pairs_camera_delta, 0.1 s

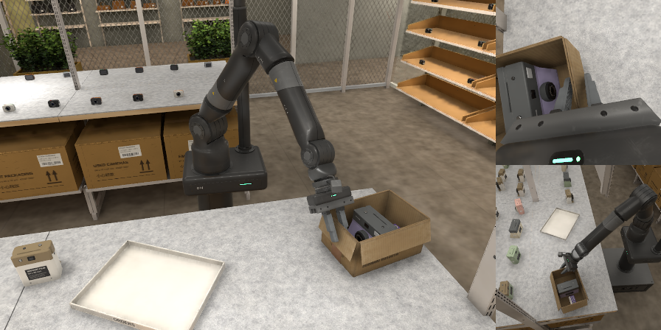R 241 186 939, 25 97 -8, -93 21 -32, 24. Camera 718, -3 -87 -49

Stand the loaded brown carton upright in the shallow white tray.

position x=+0 y=+0 z=+0 rotation rx=+0.0 ry=+0.0 rz=-0.1 grip=-5
